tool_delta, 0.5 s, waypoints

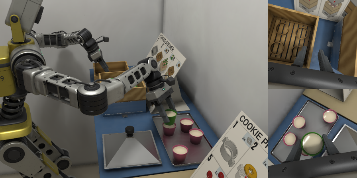R 136 585 925, 42 86 -28, -56 0 -83, 55. L -150 589 1405, 48 87 7, 14 0 -99, 34. Base. Camera 703, 0 45 89, 100 0 0

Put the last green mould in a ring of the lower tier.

R380459350524499459497 L500500500 B500500500
